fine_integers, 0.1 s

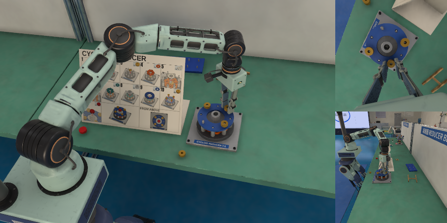R 482 -428 102, 0 1 -100, 69 72 1, 24. Base. Camera -387 -499 1024, 64 23 -74, 25 -96 -8
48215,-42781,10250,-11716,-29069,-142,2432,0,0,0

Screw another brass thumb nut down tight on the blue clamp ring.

48388,-42640,10200,-16627,-26595,-160,1870,8,13,5
